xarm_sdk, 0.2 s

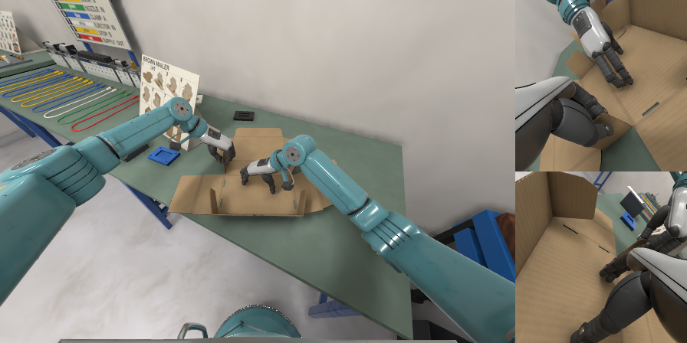R 529 -1 815, 1 1 -100, 38 92 2, 92, tips 15 -9 124, 21 99 126, 5 97 124. L 613 123 856, 8 0 -100, -3 100 0, 0, tips 16 -41 123, 21 -52 125, 6 -53 125. Base. Head 0 49. Camera 168 0 1302, 66 0 -75, 0 -100 0
right.set_servo_cartesian([529.5, -1.2, 815.1, 179.1, 0.5, 157.6])
right.set_gripper_position(813)
right.move_thumb(15.2, -8.6, 123.6)
right.move_index(21.1, 99.0, 125.6)
right.move_middle(4.8, 97.4, 123.8)
left.set_servo_cartesian([612.6, 123.3, 856.1, 180.0, 4.4, -178.5])
left.set_gripper_position(0)
left.move_thumb(15.7, -40.7, 123.4)
left.move_index(21.3, -52.0, 124.7)
left.move_middle(5.8, -53.1, 124.7)
base.move(0.0, 0.0, 0.0)
head.move(0.1, 48.7)

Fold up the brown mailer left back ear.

right.set_servo_cartesian([528.1, -3.9, 801.9, 179.9, 0.0, 157.6])
right.set_gripper_position(782)
right.move_thumb(15.6, -4.9, 124.5)
right.move_index(21.0, 98.7, 125.7)
right.move_middle(4.3, 98.0, 125.0)
left.set_servo_cartesian([607.4, 124.4, 857.4, 179.6, 10.9, -178.6])
left.set_gripper_position(2)
left.move_thumb(19.8, -73.8, 105.4)
left.move_index(19.3, -30.4, 113.2)
left.move_middle(5.1, -41.5, 118.2)
base.move(0.0, 0.1, 0.0)
